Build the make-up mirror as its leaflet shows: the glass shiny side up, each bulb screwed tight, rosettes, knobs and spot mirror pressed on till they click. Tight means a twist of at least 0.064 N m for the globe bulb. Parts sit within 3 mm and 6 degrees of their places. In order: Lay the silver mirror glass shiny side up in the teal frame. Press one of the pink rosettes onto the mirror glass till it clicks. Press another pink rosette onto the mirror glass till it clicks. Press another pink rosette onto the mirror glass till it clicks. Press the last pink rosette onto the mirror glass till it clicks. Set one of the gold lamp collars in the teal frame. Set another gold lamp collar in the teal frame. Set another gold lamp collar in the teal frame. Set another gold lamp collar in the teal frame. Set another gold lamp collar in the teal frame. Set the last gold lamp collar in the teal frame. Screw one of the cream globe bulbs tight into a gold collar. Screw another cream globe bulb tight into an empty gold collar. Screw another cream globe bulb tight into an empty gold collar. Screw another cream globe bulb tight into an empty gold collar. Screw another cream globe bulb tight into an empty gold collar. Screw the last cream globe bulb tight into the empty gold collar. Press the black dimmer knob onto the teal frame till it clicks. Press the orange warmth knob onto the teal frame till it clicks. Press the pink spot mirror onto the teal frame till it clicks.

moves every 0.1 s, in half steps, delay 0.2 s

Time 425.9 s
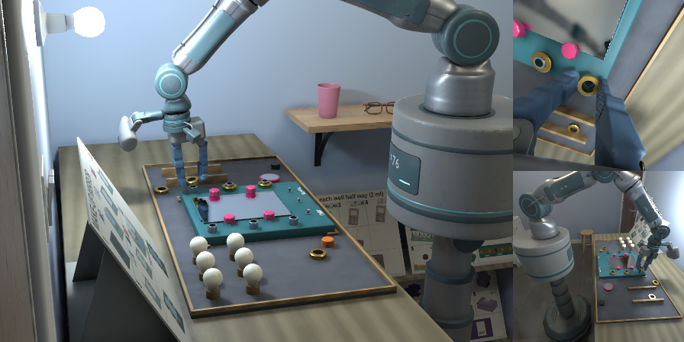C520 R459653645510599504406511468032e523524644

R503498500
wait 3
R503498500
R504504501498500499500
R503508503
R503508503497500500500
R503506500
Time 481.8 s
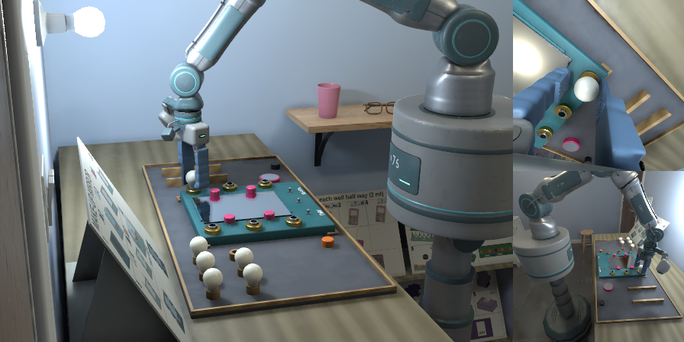C520 R461654651501600500439500579046e525519648

R499476502
R501460498500498500500
R504442493500496500500
R505434478500484500500
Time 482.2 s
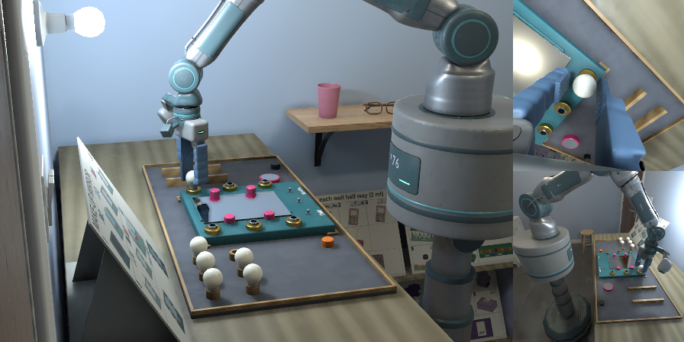C520 R460651651501600500439500579046e525518649

R509442455500464500500
R513458431500442500500
R515470409502424501500
R517478397502414501500
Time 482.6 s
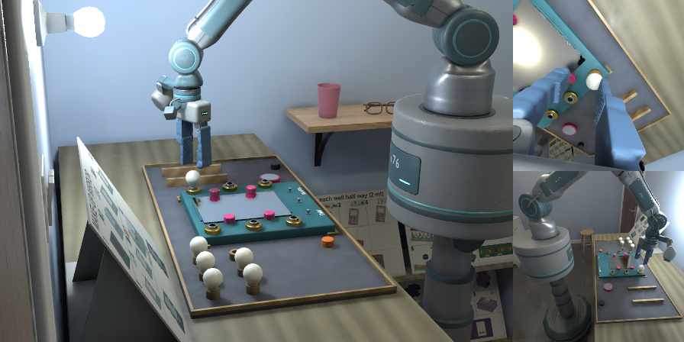C520 R461639645500600500425500566046e530510646

R520484394500412500500
R518488396498412499500
R518490396498412499500
R517494395500410500500
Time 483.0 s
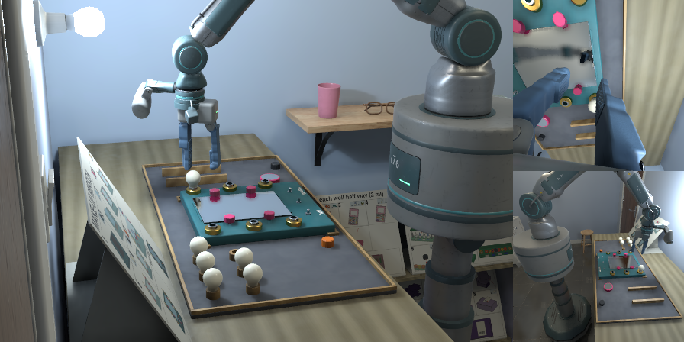C520 R464635623500600501400500507046e533505634

R517496395500410500500
R520500394498412499500
R518504396498412499500
R517506397497412500500
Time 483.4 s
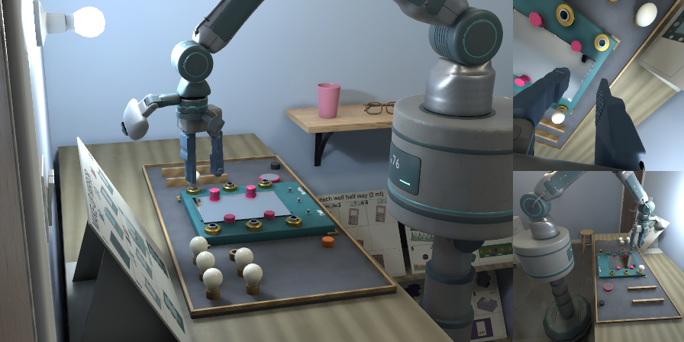C520 R468635600500600501418501442046e535506621

R517510397497412500500
R517514400498414499500
R516520405500418500500
R515528422499432502500
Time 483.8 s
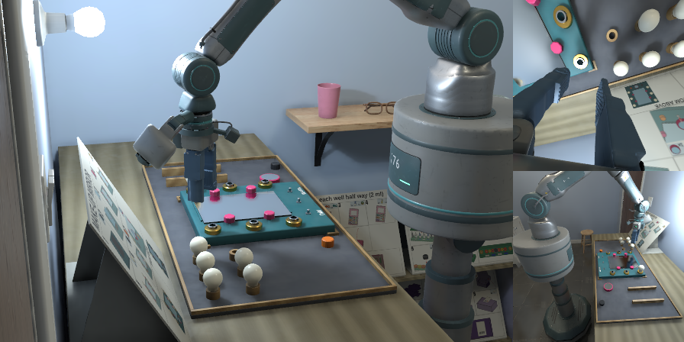C520 R471637577500600501472501404046e537510609

R511536446497454500500
R506538471498474499500
R504532493
R502518501497498500500
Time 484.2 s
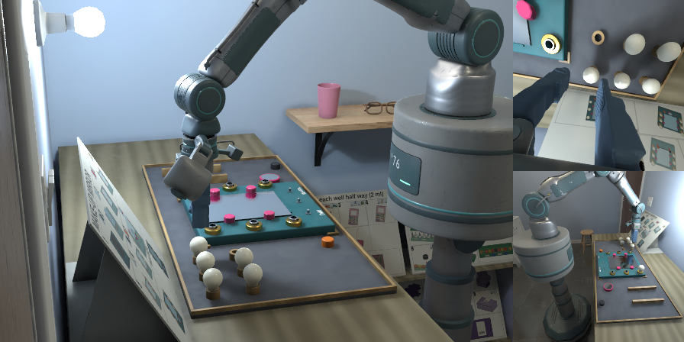C520 R474644562500600501517501401046e538518599

R502506504
hold
hold
hold
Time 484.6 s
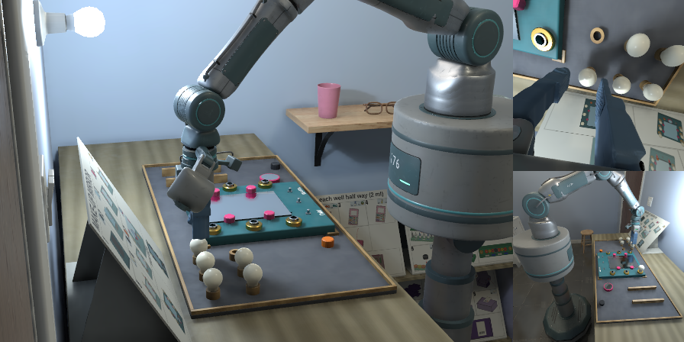C520 R474648561500600500520500402046e537521598

hold
hold
R501496506
hold
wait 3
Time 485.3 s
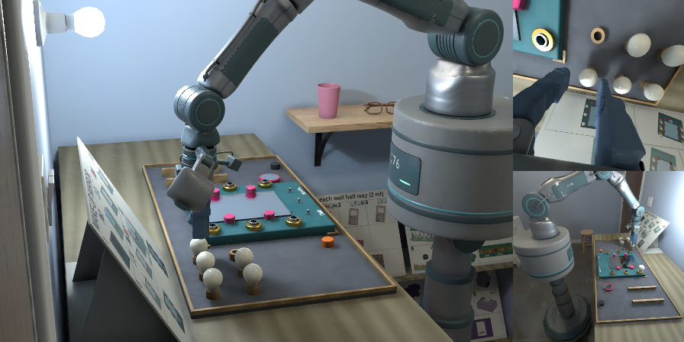C520 R474648561500600500519500402046e537521598

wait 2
R500506503
R500518503
R500534503
R502542504
R502538504
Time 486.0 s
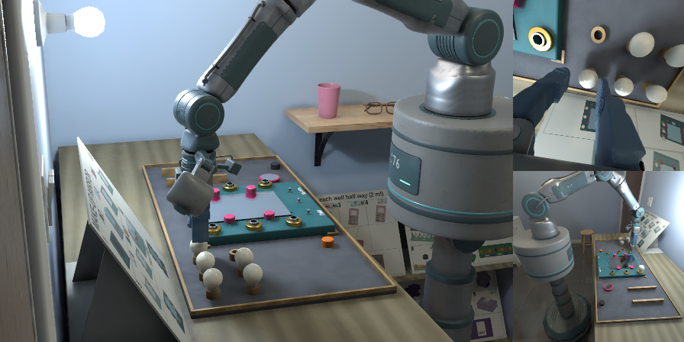C520 R473651562500600500519500402046e536523598

R502526504
R502512504
R502504504500500500483
R500500503
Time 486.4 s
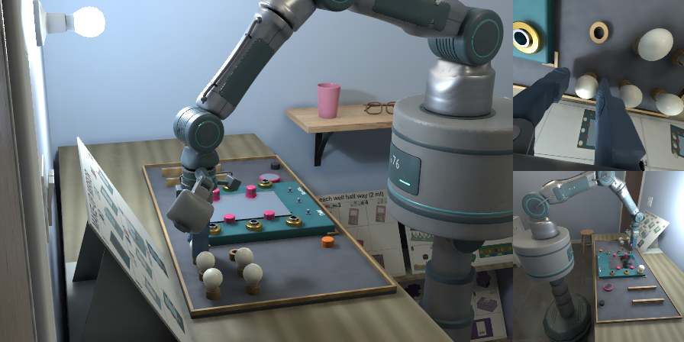C520 R473659562500600500519500402046e534529597

hold
hold
hold
hold
hold
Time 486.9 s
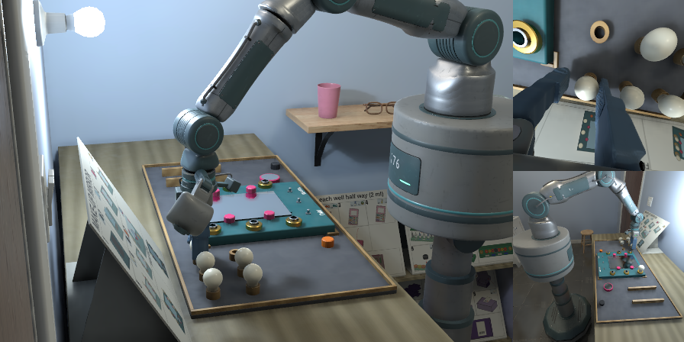C520 R473660562500600500519500402046e534530597

hold
R503494503
R503482503
R502466504
